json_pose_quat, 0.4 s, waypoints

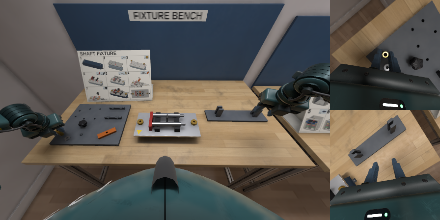R 431 -398 152, 37 -17 -91, -40 -92 1, 38. L 417 504 33, 34 26 -91, 61 -79 0, 20. Base. Head 0 46. Camera 110 0 491, 70 0 -72, 0 -100 0
{"right": {"position": [0.431, -0.398, 0.152], "rotation": [0.047, 0.957, -0.198, 0.205], "gripper": 0.038}, "left": {"position": [0.417, 0.504, 0.033], "rotation": [0.068, -0.924, -0.314, -0.207], "gripper": 0.020}, "base": [0.000, 0.000, 0.000], "head": [0.000, 0.798]}

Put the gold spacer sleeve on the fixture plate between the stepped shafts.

{"left": {"position": [0.417, 0.503, 0.033], "rotation": [0.068, -0.925, -0.313, -0.207], "gripper": 0.000}, "head": [0.002, 0.797]}
